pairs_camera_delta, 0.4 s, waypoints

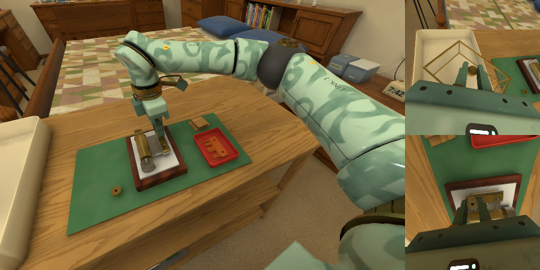R -131 -16 489, 0 71 71, 52 61 -60, 23. L -522 52 273, -7 -18 98, 100 -6 6, 21. Base. Head -31 45. Camera 1224, 0 -71 -71

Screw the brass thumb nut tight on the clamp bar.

R: position x=+0 y=+0 z=+0 rotation rx=+0.0 ry=-29.1 rz=-29.3 grip=+16 | L: position x=+0 y=+0 z=+0 grip=-21 | base forward=+0 left=+0 turn_left=+0.0
